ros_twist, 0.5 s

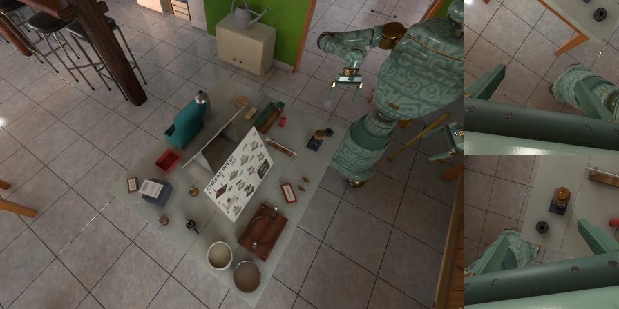R 441 -213 300, 31 28 -91, 65 -76 -1, 110. L 438 218 307, 24 -35 -90, -82 -57 0, 110. Base. Camera 1399 -3 1156, -32 -38 -87, -72 69 -4

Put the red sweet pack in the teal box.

right_twist: {linear: {x: 0.000, y: 0.000, z: 0.000}, angular: {x: 0.00, y: 0.00, z: 0.00}}
right_gripper: {position: 0.110}
left_twist: {linear: {x: 0.000, y: 0.000, z: 0.000}, angular: {x: 0.00, y: 0.00, z: 0.00}}
left_gripper: {position: 0.110}
cmd_vel: {linear: {x: 0.094, y: 0.150}, angular: {z: -0.407}}
